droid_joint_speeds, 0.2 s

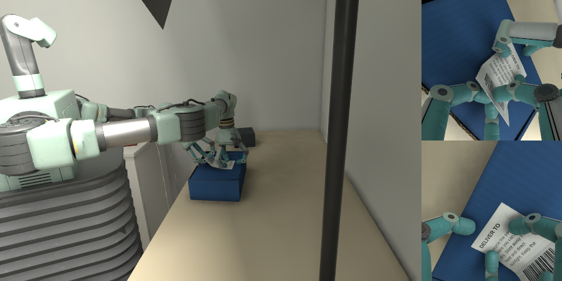R joints 88 -2 -89 55 121 -109 -60, 596 34 861, 3 -2 -100, -87 49 -3, 46, tips 0 -31 132, 27 15 132, -27 15 133. L joints 67 37 -71 124 -163 95 24, 528 73 880, 56 -31 -77, 67 -38 64, 0, tips 0 9 132, 5 -3 132, -6 -3 132. Torso joints 291. Base. Camera 286 -833 1273, 25 91 -32, 95 -29 -9

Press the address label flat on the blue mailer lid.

[-0.05, -0.04, 0.01, -0.10, -0.05, 0.03, -0.07, 0.67, 0.000, 0.000, 0.000, 0.000, 0.000, 0.000, 0.000, 0.000, 0.000, -0.01, 0.00, 0.01, -0.02, 0.02, -0.02, -0.01, 1.00, 0.000, 0.000, 0.000, 0.000, 0.000, 0.000, 0.000, 0.000, 0.000, 0.000, 0.000, 0.000, 0.00]
